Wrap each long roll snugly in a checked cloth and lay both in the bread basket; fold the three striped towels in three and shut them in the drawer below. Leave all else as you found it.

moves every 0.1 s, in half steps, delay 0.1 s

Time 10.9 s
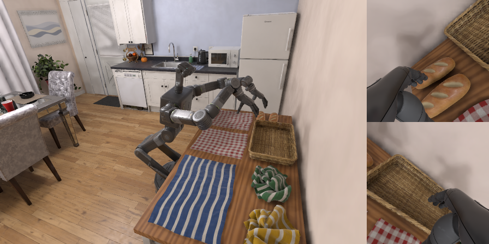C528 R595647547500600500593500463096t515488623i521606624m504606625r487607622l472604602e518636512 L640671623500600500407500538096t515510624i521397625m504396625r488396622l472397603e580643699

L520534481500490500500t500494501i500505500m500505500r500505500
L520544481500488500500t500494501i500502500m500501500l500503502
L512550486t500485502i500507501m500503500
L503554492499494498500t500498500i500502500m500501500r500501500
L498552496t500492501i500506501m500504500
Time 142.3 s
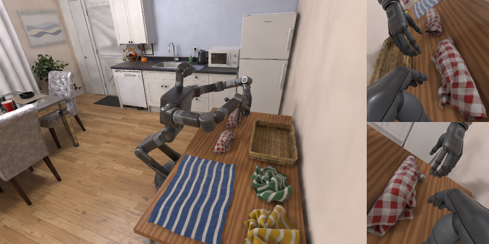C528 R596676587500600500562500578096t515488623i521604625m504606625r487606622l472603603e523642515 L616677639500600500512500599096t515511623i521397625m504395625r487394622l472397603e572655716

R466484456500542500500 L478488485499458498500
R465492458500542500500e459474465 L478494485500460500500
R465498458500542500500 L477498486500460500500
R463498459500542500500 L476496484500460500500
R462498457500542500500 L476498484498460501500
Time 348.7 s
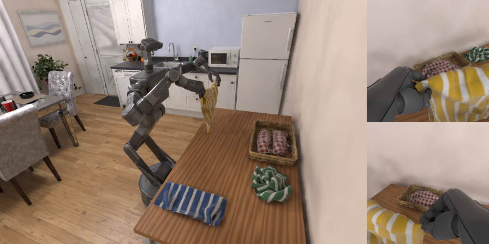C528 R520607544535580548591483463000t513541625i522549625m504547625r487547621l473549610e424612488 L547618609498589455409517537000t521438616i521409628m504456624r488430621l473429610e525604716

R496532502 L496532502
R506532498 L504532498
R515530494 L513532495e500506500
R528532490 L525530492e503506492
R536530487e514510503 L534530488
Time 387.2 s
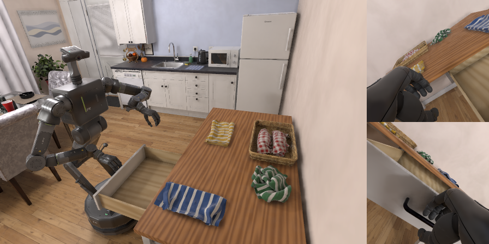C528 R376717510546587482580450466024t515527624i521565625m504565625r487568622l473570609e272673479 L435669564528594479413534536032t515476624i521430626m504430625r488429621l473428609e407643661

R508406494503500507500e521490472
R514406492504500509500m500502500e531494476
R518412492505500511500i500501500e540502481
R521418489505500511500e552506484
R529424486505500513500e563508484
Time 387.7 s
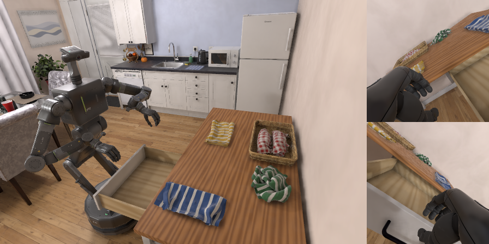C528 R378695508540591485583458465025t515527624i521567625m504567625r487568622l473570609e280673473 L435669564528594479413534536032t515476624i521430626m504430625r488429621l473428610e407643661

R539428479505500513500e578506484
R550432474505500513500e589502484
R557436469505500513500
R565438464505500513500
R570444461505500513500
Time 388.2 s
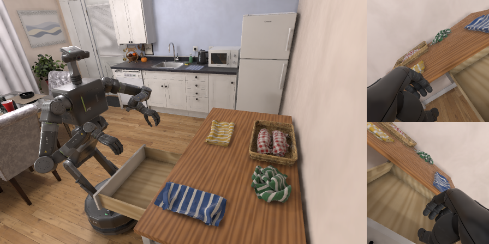C528 R389678503529595489587469463025t515526624i521567625m504567625r487568622l473570609e301673470 L435669564528594479413534536032t515476624i521430626m504430625r488429621l473428610e407643661

R570452461505500513500
R565460464505500511500
R554470468503500507500
R536480478502500504500
R518490490501500502500
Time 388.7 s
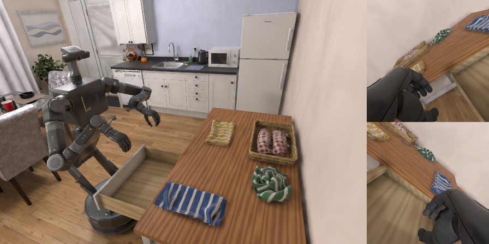C528 R405668494520598492590478462025t515526624i521567625m504567625r487568622l473570609e319668468 L436669564528594479413534536032t515476624i521430626m504430625r488429621l473428609e407643661

hold
hold
hold
hold
hold
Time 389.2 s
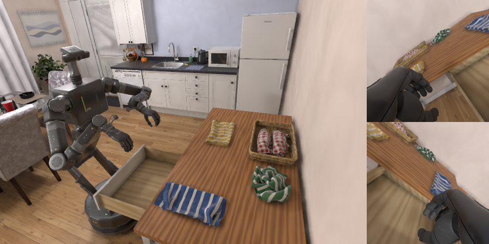C528 R406668493520598493590479462025t515526624i521567625m504567625r487568622l473570609e320668468 L435669564528594479413534536032t515476624i521430626m504430625r488429621l473428610e407643661

R497502499
hold
hold
hold
R500498500 B501502500
B503508500
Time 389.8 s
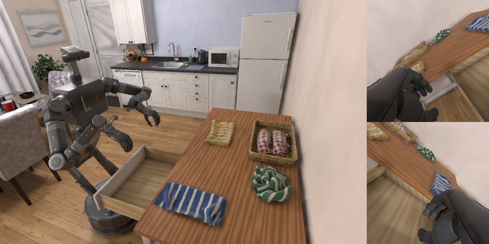C528 R406668493520598493590479462025t515526624i521567625m504567625r487568622l473570609e320668468 L436669564528594479413534536032t515476624i521430626m504430625r488429621l473428609e407643662

B507518500
B511528501
B515537501
B518545501
B520551500
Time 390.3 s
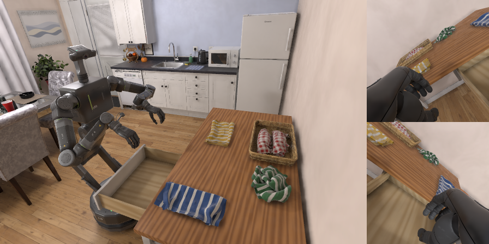C528 R418668506520598493590479462025t515526624i521567625m504567625r487568622l473570609e333668481 L448669577528594479413534535032t515476624i521430626m504430625r488429621l473428609e419643675

B522556501
B524560501
B525562501
B525563501
B524561501
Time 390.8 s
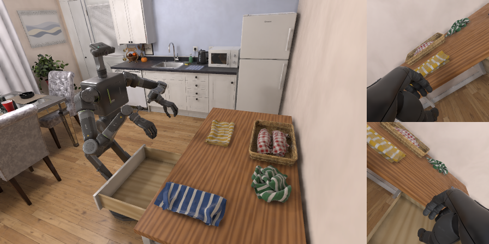C528 R443668531520598493590479463025t515526624i521567625m504567625r487568622l473570609e357668506 L472669602528594479413534535032t515476624i521430626m504430625r488429621l473428609e443643699

B523560501
B522555501
B520549501
B517542501
B513533500
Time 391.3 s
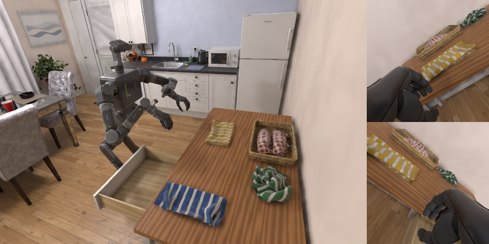C528 R465668554519598493591479463025t515526624i521567625m504567625r487568622l473570609e378668528 L494670625528594479413534535032t515476624i521430626m504430625r488429621l473428610e464643722

B510525500
B506515500
B503506500
B508501500
B519500500
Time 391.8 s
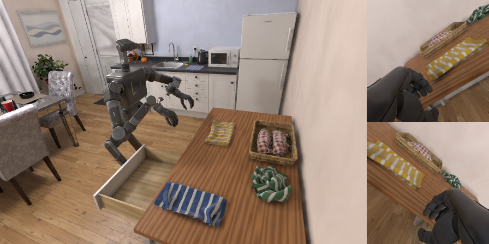C528 R470668559520598493590479463025t515526624i521567625m504567625r487568622l473570609e384668533 L499669630528594479413534535032t515476624i521430626m504430625r488429621l473428609e471643727

B532500500
B543501500
B552502500
B556502500
B557501500
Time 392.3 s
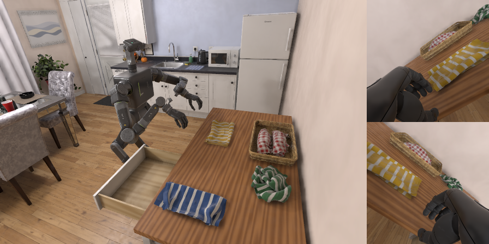C528 R494668551520598493590479463025t515526624i521567625m504567625r487568622l473570609e407668525 L522670621528594479413534535032t515476624i521430626m504430625r488429621l473428609e493643719

B554501500
B549501499
B540501499
B529501500
B516501500
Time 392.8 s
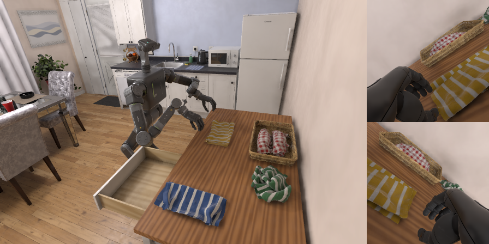C528 R516668542519598493590479463025t515526624i521567625m504567625r487568622l473570609e429668516 L545670612528594480413534535032t515476624i521430626m504430625r488429621l473428609e515643710

hold
hold
hold
hold
hold
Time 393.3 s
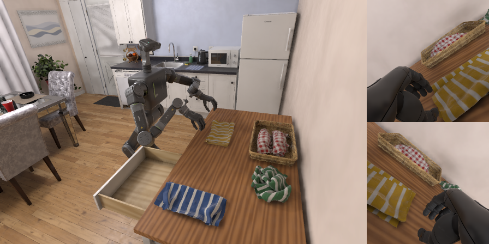C528 R516668542520598493590479463025t515526624i521567625m504567625r487568622l473570609e430668516 L545669613528594479413534535032t515476624i521430626m504430625r488429621l473428609e516643710

hold
hold
hold
hold
R502518506499496494500t500494500i500506500m500506500r500506500l500506500 L490516502501496497500t500504500i500496500m500496500r500496500l500496500
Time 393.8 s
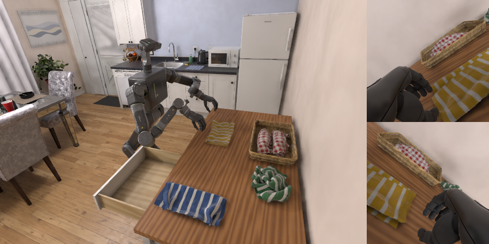C528 R517668542520598493590479463025t515526624i521567625m504567625r487568622l473570609e430668516 L546669612528594479413534535032t515476624i521430626m504430625r488429621l473428609e517643710

R508538509499490487500t500493500i500507500m500507500r500507500l500507500 L484534504501492497500
R510550513499488483500 L478546505503488497500
R510548513498488481500 L480542504502488495500
R510550513498488481500 L481544506502488495500
R509548511497488484500 L481542506500490496500
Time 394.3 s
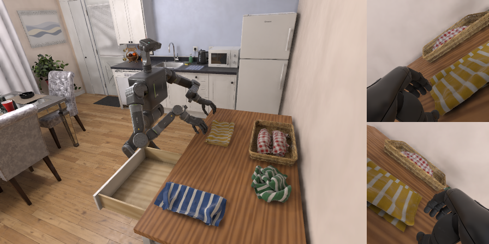C528 R520679545533594494590467471039t515520624i521574625m504574625r487574622l473577609e419672517 L542679614533593483411536528039t515480624i521426626m504426625r488425621l473424610e513650707

R506530508498492490500 L486528504501494497500
R502512504
hold
hold
R509502496502500506500 L506502498502498506500
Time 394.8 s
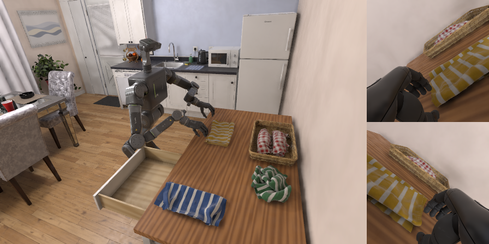C528 R521683546537593494589463475039t515520624i521574625m504574625r487574622l473577609e415673518 L540683614535593485411537526039t515480624i521426626m504426625r488425621l473424610e512653707

R521506493503498512500 L510504493505498511500
R530512489502498519500 L516510491507496517500e517490480
R532516488502498525500 L518514490509496522500
R531518491503498527500 L516520491512496523500
R527520493503498527500 L513522490512496523500
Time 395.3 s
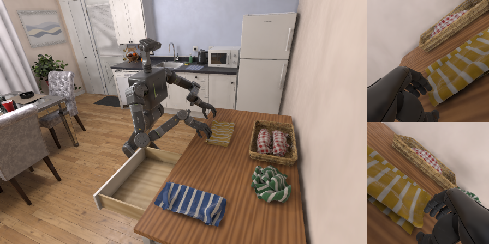C528 R527687543521598497595479475039t515520624i521574625m504574625r487574622l473577609e426671518 L543686612521597492406522525039t515480624i521426626m504426625r488425621l473424610e515652702

R518522497502498525500 L510524493509496522500
R512522497502498521500 L507524497508498518500
R506524499 L504526498505498511500
R504524500500500504500 L502526499
R500522500 L500524500
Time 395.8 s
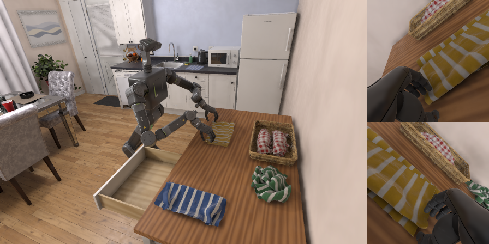C528 R530693543507600498597493476039t515520624i521574625m504574625r487574622l473577609e433670519 L545693612508600498403508524039t515480624i521426626m504426625r488425621l473424610e516653698

R500514500 L500520500
R498508501
hold
hold
L498500501
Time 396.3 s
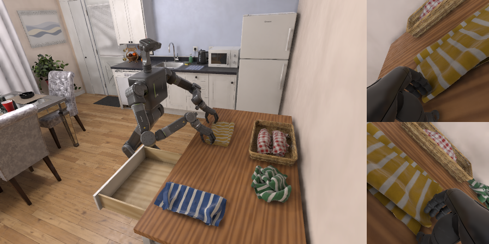C528 R530695543507600498597493476039t515520624i521574625m504574625r487574622l473577609e433670520 L545696612508600498403508524039t515480624i521426626m504426625r488425621l473424610e516654698

hold
hold
hold
R498496501
hold
hold
R500498500 Lt501501501
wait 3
R500498500t500505500i500496500m500495500r500495500l500495500 L500502500t500494500i500506500m500505500r500505500l500504500
R502498499 L502502499
Ri500496500m500495500r500495500l500495500 Lt500493499i500507499m500505500l500504500
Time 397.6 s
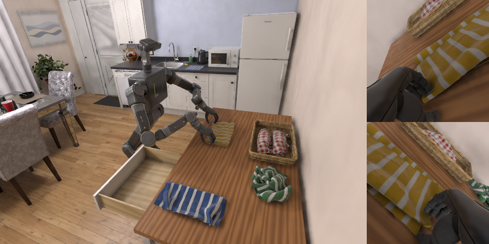C528 R530695543507600498597493476035t515522624i521572625m504572625r487572622l473574609e433670520 L545696612508600498403508524036t515479625i521428626m504429625r488428621l473426610e516654698

R504498500t500504500i500496500m500495500r500495500l500495500 L504502498t500493499i500507499m500505500r500504500l500504500
Ri500496500m500495500r500495500l500495500 L504502500t500494500i500506500m500505500r500504500l500505500
R504498500t500503500i500496500m500495500r500494500l500495500 L504500500m500505500r500504500l500505500
R502500499t500503500i500496500m500495500r500494500l500495500 L504500500t500496500i500504500m500505500r500504500l500505500
R502500499t500504500i500496500m500495500r500494500l500495500 L504502500t500494500i500506500m500505500r500504500l500506500
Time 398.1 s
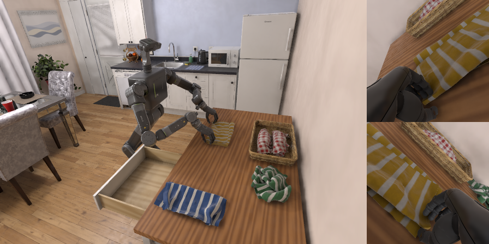C528 R531695543507600498597493476023t515527624i521566625m504564625r487564622l473567609e434670520 L546696611508600498403508524020t515472625i521437626m504436625r488434621l472433610e516654698

R502498499t500504500i500496500m500495500r500494500l500495500 L504502500t500493500m500505500r500504500l500506500
R504498500t500504500i500496500m500495500r500494500l500495500 L504502500i500505500m500505500r500504500l500506500
Rt500504500i500496500m500495500r500494500l500495500 L504502500t500493499i500506500m500505500r500504500l500506500
R502498499t500504500i500496500m500495500r500494500l500495500 L504502500t500493499i500506500m500505500r500504500l500506500
R502498499t500504500i500496500m500495500r500494500l500495500 L504502500t500493500i500506500m500505500r500504500l500506500
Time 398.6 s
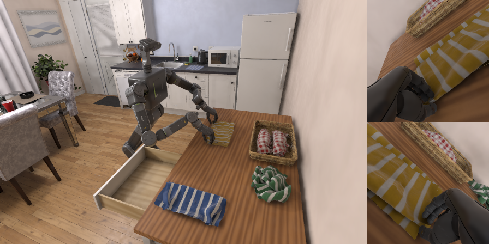C528 R532695543507600498597493476010t515533624i521560625m504556625r487554622l473559609e435670520 L547696611508600498403508524005t515465625i521445626m504444625r488440621l472442610e516654698

R504498498t500504500i500496500m500495500r500494500l500495500 Li500507499m500505500r500504500l500506500
Rt500504500i500496500m500495500l500495500 L503500501t501493499m500505499r500505500l501506499
R504498498t500505500i500496500m500495500r500497499l500495500 L504502500t501492499i500506498m500506499r500505500
Rt500505500i500495500m500495500l500496500 Lt501492498m500502499r500507500
R504498498t499505500i500495500l500497500 L503502501t502484495i499507498m500503498r500506500
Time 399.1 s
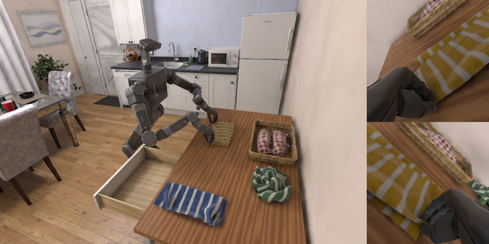C528 R533695542507600498597493476000t516538625i521554625m504549626r487547622l473551609e435670520 L548696611508600498403509524000t514464626i521451625m504449626r488448622l473451609e516653697

Rt499507499i500495499 Lt503477492i499510496m500505497
Rt500508499i500494499 Lt503475491i499511495m500506497
Rt500508497i500496498m500497498 Lr500501500
Rt501515495i499492497m501495497 L500502500
Rt502521492i498489496m501493496 Li497509496
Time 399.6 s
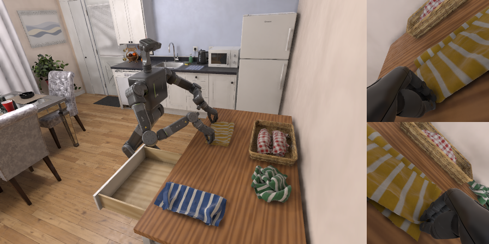C528 R533695542507600498597493476000t515539626i522552626m504548626r487547621l473549609e435670520 L548696611508600498403509524000t514461626i523453624m503448626r488453622l473451609e516653697

Rt502522492
Ri499489496 L501500502
R498490501499502498500t502521492 L504490500499502498500t504483493
R498478501498504496500 L506478499500504496500
R498468501499506494500 L509464496500506496500
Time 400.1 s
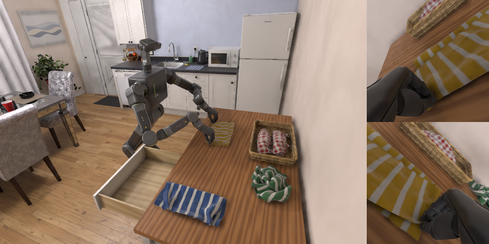C528 R533694542508600498597492476000t516539625i522551626m504548626r487547621l473549609e436670520 L549695611509600498403509524000t512455624i521452625m503450625r488453622l473451609e517653698

R498462501499506494500e506492493 L509458496498506496500e514478503
R498462501498506494500 L511458495498506494500
R498464501498506494500 L509464496498506494500
R498472501498504496500 L507470495
R498478501498504496500 L504476498499504498500t503495498i499501499m501502499r500496500l500496500
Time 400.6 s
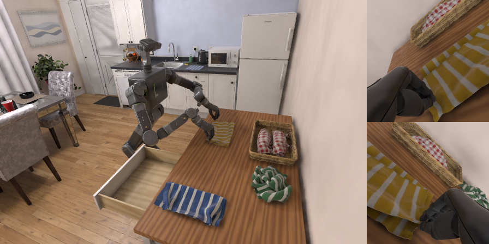C528 R533686542512599496595487471000t516539625i522551626m504548626r487547621l473549609e437669519 L552686609513599496405513529000t512455624i521452625m503450625r488453622l473451609e519649698

hold
Lt504493498i499503499
Lt503494498i500502499m500502499
Lt502498500i501501500m500501500
Lt502500500i501500500m499500500
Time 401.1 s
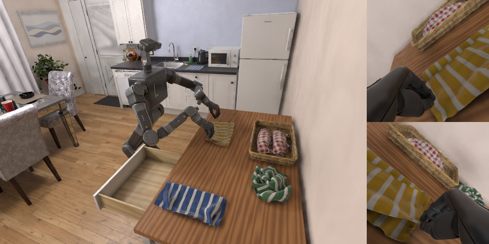C528 R533684542513599495594486470000t516539625i522551626m504548626r487547621l473549609e437669520 L552684609513599496406514530000t512456624i521451625m504449625r488449622l473447609e519648698

Lt502500500i501498501
Lt501501499
Lm501500500
Lt501498499i500500499
Lt501496499i499502499m501501499
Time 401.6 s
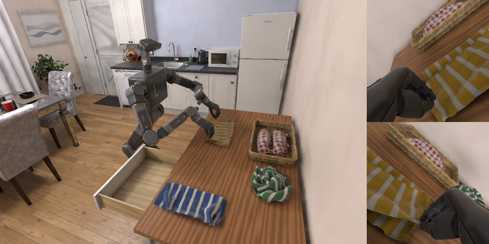C528 R533684542513599495594486470000t516539625i522551626m504548626r487547621l473549609e437669520 L552684609513599496406514530000t513458623i522449626m503449626r488449622l473447609e519648698

Lt501497499i500501499r500499500l500499501
L496498500501500502500t501506501i501493501m500493500r499492501l498492501
L494500501501498502500t501519501i500483501m500485500r500482501l499486501
L493502503502498504500t501525501i500479501m500481501r500478500l499480500
L491504504502498504500i499482500m500486500r501485499l501485500
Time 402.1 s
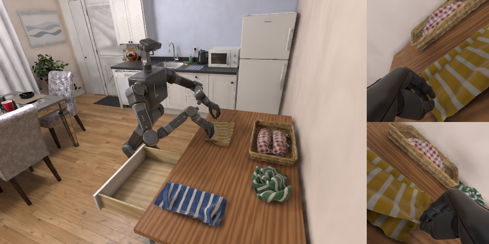C528 R533684542513599495594486470000t516539625i522551626m504548626r487547621l473549609e437669520 L552685609512599496405513530014t514468624i523438626m504439625r487437623l471437610e519648698

L493504503502498504500i499490499m500489500r500491499l501490499
L492504501502498504500l501495499
L492504501t501500500i499499499
L492502501500500504500
L493502503500500504500
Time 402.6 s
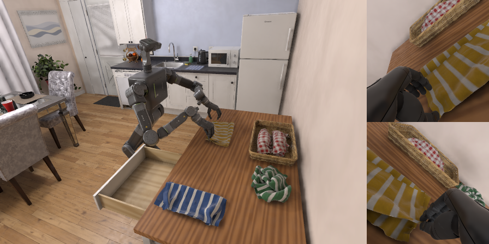C528 R533684542513599495594486470000t516539625i522551626m504548626r487547621l473549609e437669520 L550686610509600498405509529042t515482624i521425625m504425626r487424622l472423609e519649698

L493502503502498504500
L491504504502498504500
L490504502502498504500
L493504503502498504500
L494502502
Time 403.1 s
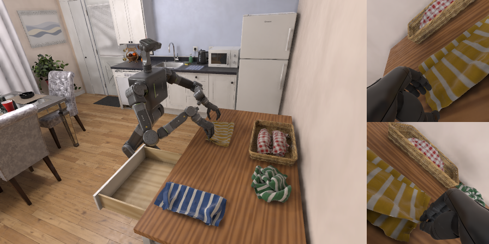C528 R533684542513599495594486470000t516539625i522551626m504548626r487547621l473549609e437669520 L548687611505600499404506528041t515481624i521425625m504425626r487424622l472422609e519649697

L496500502
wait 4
L496498500
hold
hold
L498498501
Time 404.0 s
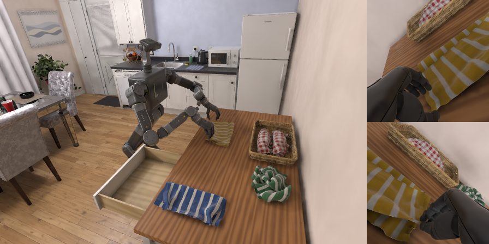C528 R533684542513599495594486470000t516539625i522551626m504548626r487547621l473549609e437669520 L547688611505600499404505527041t515481624i521425625m504425626r487424622l472422609e519649697

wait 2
L496506502
L494514502
L493522503
L493526503
L494528502
